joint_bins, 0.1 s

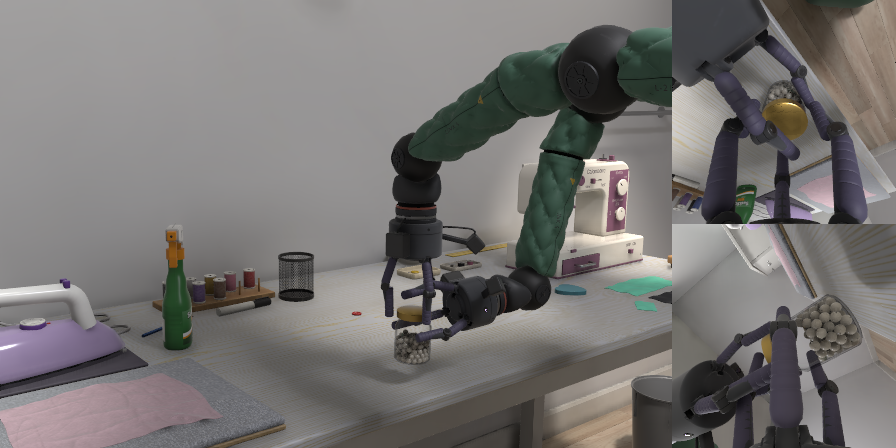R joints 46 40 43 79 96 71 -88, 547 -285 108, 81 58 -9, -7 -5 -100, 67. L joints -40 82 10 39 -17 63 81, 540 -289 119, 0 0 -100, -52 85 0, 64. Torso joints 261. Camera 496 867 455, 14 -98 -17, -99 -15 0

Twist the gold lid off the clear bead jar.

128 128 128 128 128 128 128 69 128 128 128 128 128 128 128 105 128
